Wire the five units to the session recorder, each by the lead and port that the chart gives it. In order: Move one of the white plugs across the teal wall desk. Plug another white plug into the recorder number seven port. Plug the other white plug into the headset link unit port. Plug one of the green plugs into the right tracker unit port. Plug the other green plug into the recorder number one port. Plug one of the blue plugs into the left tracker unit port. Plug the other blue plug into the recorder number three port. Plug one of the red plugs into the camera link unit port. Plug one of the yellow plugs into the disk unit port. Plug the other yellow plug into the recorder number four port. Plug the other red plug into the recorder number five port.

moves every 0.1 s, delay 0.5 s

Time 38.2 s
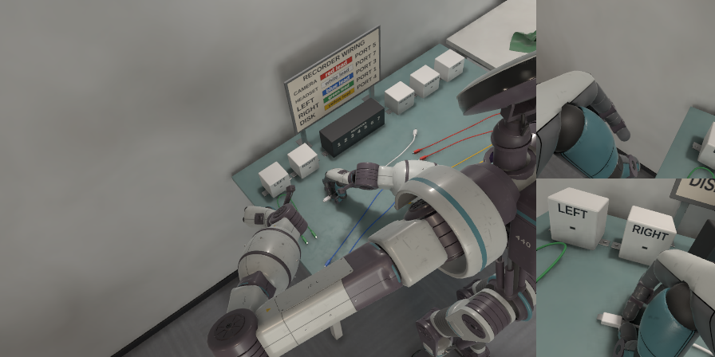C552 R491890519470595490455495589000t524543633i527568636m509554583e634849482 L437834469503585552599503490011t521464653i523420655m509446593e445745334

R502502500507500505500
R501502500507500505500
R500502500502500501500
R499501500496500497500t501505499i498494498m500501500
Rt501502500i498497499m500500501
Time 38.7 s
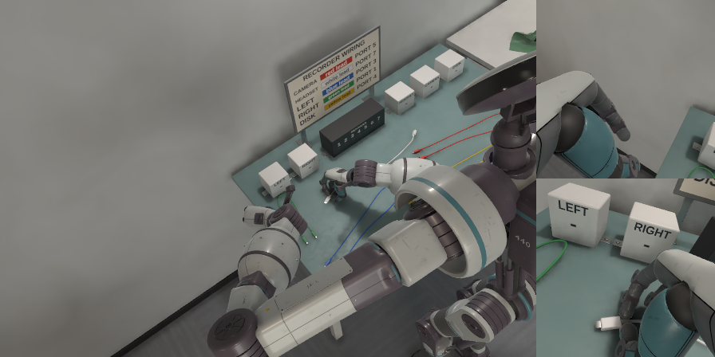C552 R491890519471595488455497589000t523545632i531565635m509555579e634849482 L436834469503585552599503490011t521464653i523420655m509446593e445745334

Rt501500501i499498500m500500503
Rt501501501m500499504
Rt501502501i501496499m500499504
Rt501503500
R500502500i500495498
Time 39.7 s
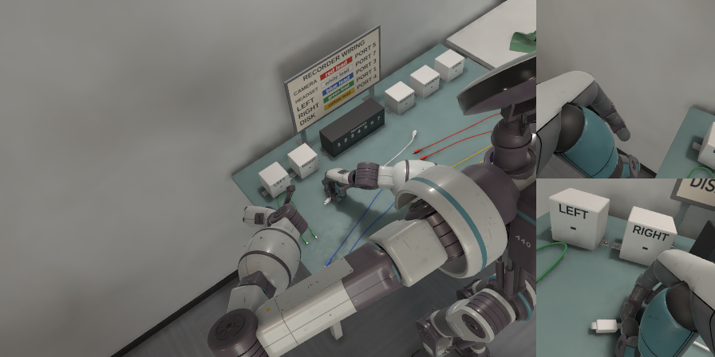C552 R491890519470595490455495589000t524549631i529563635m509554584e634849482 L437834469503585552599503490011t521464653i523420655m509446593e445745334

Rt502507497i502492495m500500499
Rt502508497i502491495m500500498
Ri500491494
R500500500t502505498i498495496m500500501
R500498500t501496500i496506499m500499506
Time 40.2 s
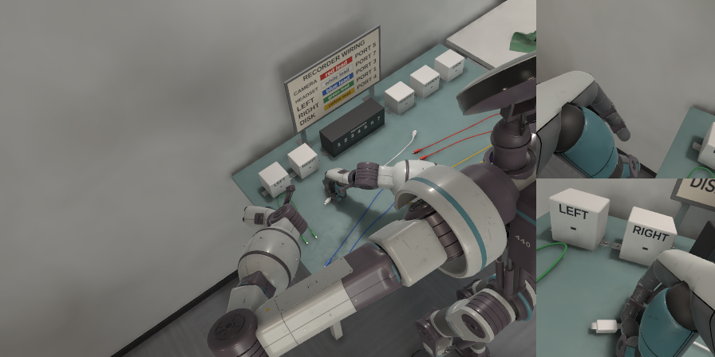C552 R491889519470595490455495589000t524549631i528563635m509555583e634849482 L437834469503585552599503490011t521464653i523420655m509446593e445745334

Rt501488503i497515501m500500508
R499498500t500487503i497517501m499501508
R500497500t500491501m499500506
R500495500
R500491500i499501500
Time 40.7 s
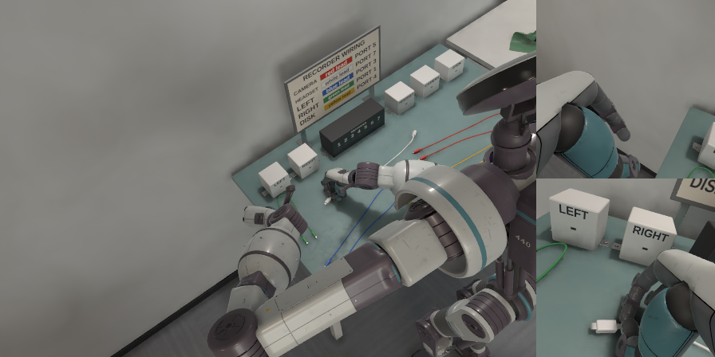C552 R491889519470595490455495589000t524548632i529564634m509554584e634849482 L437834469503585552599503490011t521464653i523420655m509446593e445745334

R500486500
R500487500
R500491500
R500496500
R499498500
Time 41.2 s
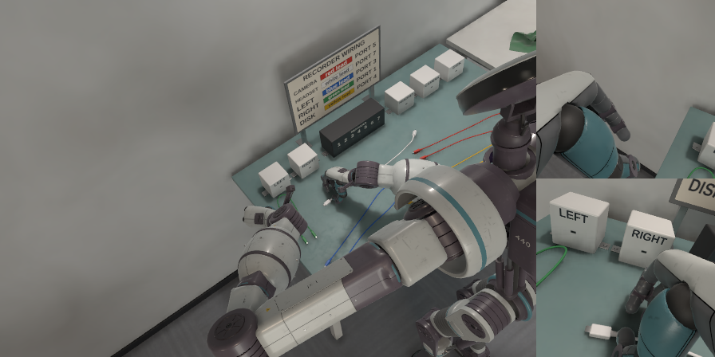C552 R491887519470595490455495589011t524536633i526581635m508554593e634849482 L437834469503585552599503490011t521464653i523420655m509446593e445745334

hold
hold
R503499499
R506497499
R510495499
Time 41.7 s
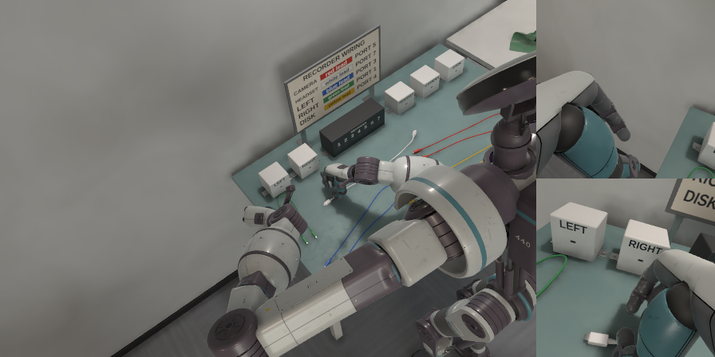C552 R491882519470595490455495589011t524536633i526580635m508554593e634849482 L437834469503585552599503490011t521464653i523420655m509446593e445745334

R513494499
R514494499
R513494499e512499504
R510495499
R507497499
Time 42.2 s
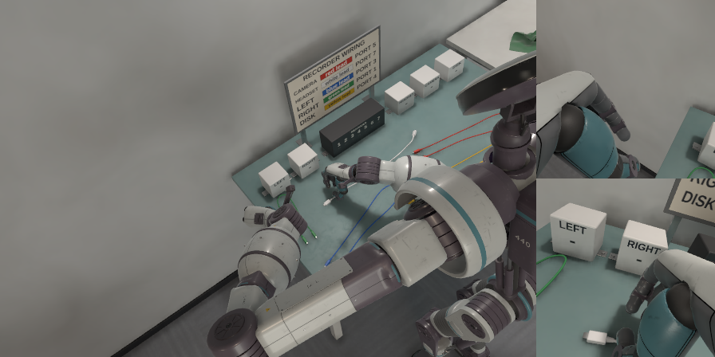C552 R493881519470595490455495589011t524536633i526580635m508554593e635849482 L437834469503585552599503490011t521464653i523420655m509446593e445745334

R504499499
hold
hold
R497502499
R493505498500499500500
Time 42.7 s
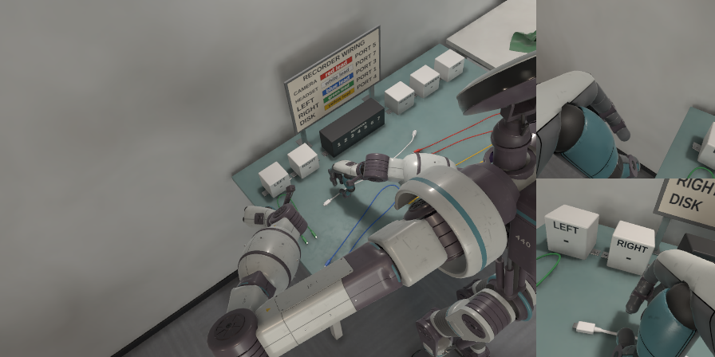C552 R499878518470595490455495589011t524536633i526580635m508554593e641849483 L437834469503585552599503490011t521464653i523420655m509446593e445745334

R488509496500497500500
R484513494500497500500
R483515494500497500500
R486515495
R492513497500499500500
R496513498
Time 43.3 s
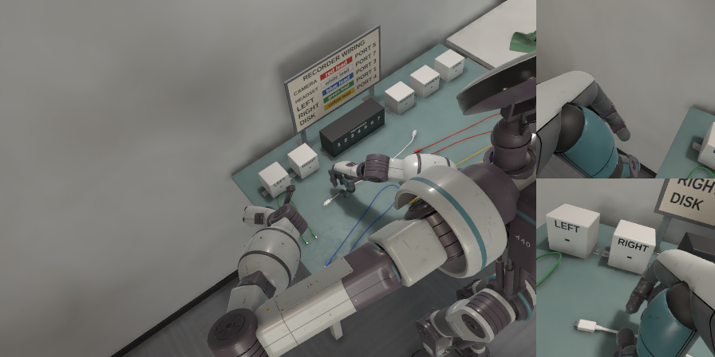C552 R499879518470595490454495589011t524536633i526580635m508554593e641849483 L437834469503585552599503490011t521464653i523420655m509446593e445745334

R499511500
R500510500
R500507500e502499502
R500506500
hold
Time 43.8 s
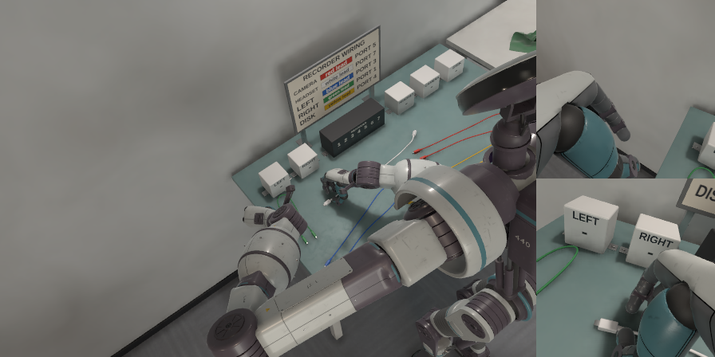C552 R491886515471595489450495587011t524536633i526580635m508554593e635849482 L436834469503585552599503490011t521464653i523420655m509446593e445745334

hold
Rt499499502
R500505500500500500500
hold
Rt499500502i500498500
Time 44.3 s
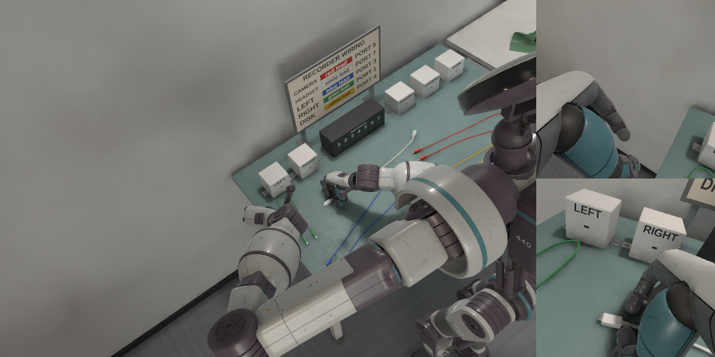C552 R491890515471595489450495586011t525536632i526580635m508554593e635849482 L437833469503585552599503490011t521464653i523420655m509446593e445745334

Rt500504501i501495500
hold
Ri501495500
Ri500495500
Ri500495500
Rt499502501i500495500
Rt499503501i501495500
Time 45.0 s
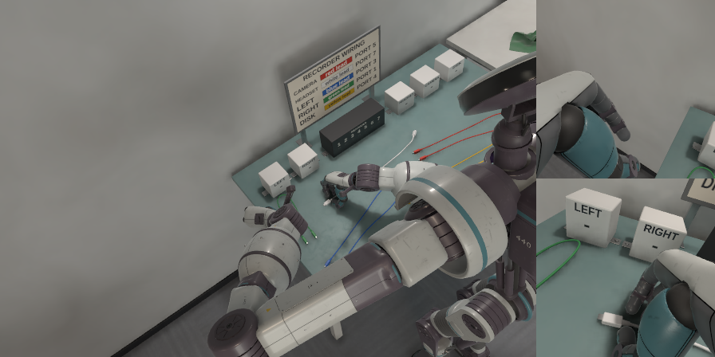C552 R491890515471595488450496586009t524537632i526578635m508554593e635849482 L437834469503585552599503490011t521464653i523420655m509446593e445745334

Rt499503501i501495500
Rt499504501i500496500
Rt499501500i500498499
Rt500505498i501495496m500500497
Rt500509496i502491494m501499496
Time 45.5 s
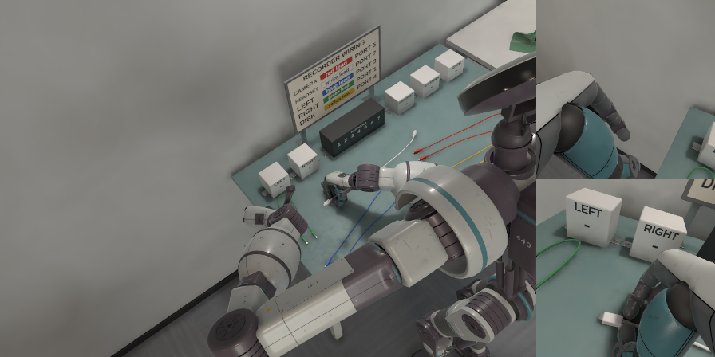C552 R491890515471595488450496586002t525541632i527571636m508554593e635849482 L437834469503585552599503490011t521464653i523420655m509446593e445745334

Ri502490494m501500496
Rt500511496i502489494m500500496
Rm500500496
Rm500500496
Rm500500496
